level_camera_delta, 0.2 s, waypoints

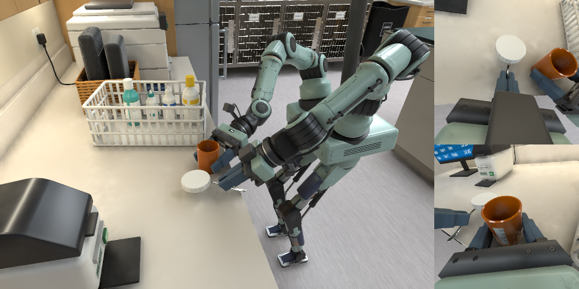R -25 462 612, -68 33 -66, -70 -2 72, 60. L 24 454 518, -73 68 4, 1 -6 100, 6. Camera 489, 0 55 83, 100 -1 0

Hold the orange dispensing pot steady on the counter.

R500501500500500500490 L501507499501500484494
